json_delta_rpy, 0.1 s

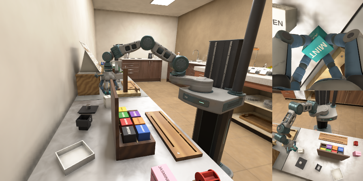R 554 -415 79, 0 0 -100, -55 -83 0, 42, tips 0 -31 156, 35 0 157, 0 30 156, -34 0 157. Camera 870 507 376, -49 -82 -28, -86 51 2

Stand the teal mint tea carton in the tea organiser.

{"arm": {"position": {"x": 0.9, "y": 0.1, "z": 13.8}, "rotation": {"roll": -0.1, "pitch": 0.5, "yaw": 1.0}, "grip": 0.17}}
